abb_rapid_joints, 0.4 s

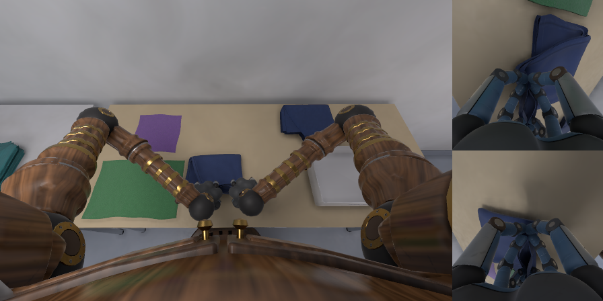R joints 30 65 -145 136 12 -93 -11, 338 -86 857, 42 0 -91, -68 67 -31, 8, tips 0 -15 174, 9 -4 171, 0 13 173, -13 -1 172. L joints 25 65 -145 135 13 -93 0, 331 72 854, 42 0 -91, 60 75 28, 8, tips 0 14 173, 11 0 172, 0 -14 173, -10 5 172. Torso joints 480. Base. Camera 100 -2 1705, 47 -1 -88, -3 -100 0
T_ROB_R: MoveAbsJ [30.2,65.2,-145.3,136.0,12.2,-92.5,-10.5], vmax, fine, tool0;
T_ROB_R: g_MoveTo 8.3;
T_ROB_R: Set_thumb [0.0,-15.0,173.7];
T_ROB_R: Set_index [9.3,-3.9,170.9];
T_ROB_R: Set_middle [0.3,12.9,172.6];
T_ROB_R: Set_ring [-12.7,-0.9,172.3];
T_ROB_L: MoveAbsJ [25.2,65.4,-145.1,135.0,13.3,-93.3,0.2], vmax, fine, tool0;
T_ROB_L: g_MoveTo 8.4;
T_ROB_L: Set_thumb [0.0,14.4,173.1];
T_ROB_L: Set_index [11.2,0.5,172.5];
T_ROB_L: Set_middle [0.3,-13.6,173.4];
T_ROB_L: Set_ring [-10.2,4.7,172.2];
Set_torso [479.8];
Set_base [0.0,0.0,0.0];

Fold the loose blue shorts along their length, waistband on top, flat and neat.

T_ROB_R: MoveAbsJ [32.9,62.5,-146.6,135.3,9.6,-93.3,-12.9], vmax, fine, tool0;
T_ROB_R: g_MoveTo 0.0;
T_ROB_R: Set_thumb [0.0,3.0,161.3];
T_ROB_R: Set_index [-13.2,-0.1,153.6];
T_ROB_R: Set_middle [0.3,-13.7,153.3];
T_ROB_R: Set_ring [14.3,0.2,153.0];
T_ROB_L: MoveAbsJ [24.9,64.1,-146.5,134.3,11.9,-93.7,1.1], vmax, fine, tool0;
T_ROB_L: g_MoveTo 0.0;
T_ROB_L: Set_thumb [0.0,-1.7,162.4];
T_ROB_L: Set_index [-15.5,0.3,152.2];
T_ROB_L: Set_middle [0.5,15.4,152.2];
T_ROB_L: Set_ring [15.7,-0.4,152.0];
Set_base [0.1,0.0,0.0];
